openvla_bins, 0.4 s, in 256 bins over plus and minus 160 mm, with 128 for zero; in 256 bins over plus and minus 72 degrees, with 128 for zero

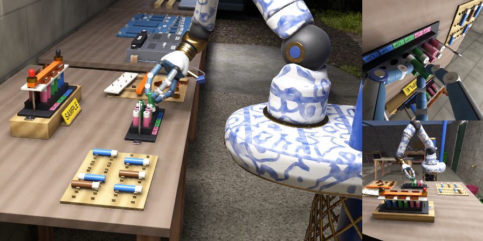R -81 -80 1376, -58 78 -26, -41 -55 -73, 22, tips 0 -28 147, 14 6 151, -12 3 150. Base. Camera 557, 5 -92 -39

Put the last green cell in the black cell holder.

128 135 132 129 126 134 13 128 128 128 128 128 128 128 128 128 128 128 128
